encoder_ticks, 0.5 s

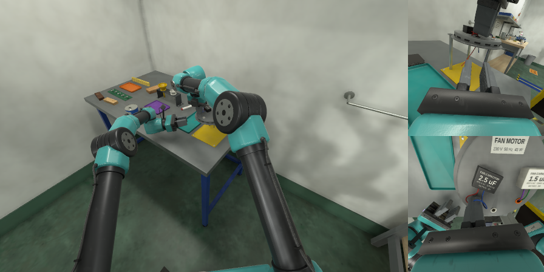R joints -21 58 55 -27 76 60, 788 -62 1029, 6 -11 -99, -50 -86 7, 0. L joints 1 72 43 79 88 67, 795 25 962, -4 -99 16, -100 4 2, 20. Camera 53 -8 1508, 74 -8 -67, -10 -99 0
1804,2708,2672,1743,2908,2727,0,2059,2865,2533,2945,3052,2813,20

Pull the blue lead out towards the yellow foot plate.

1804,2709,2669,1746,2912,2724,0,2058,2871,2544,2945,3048,2796,20
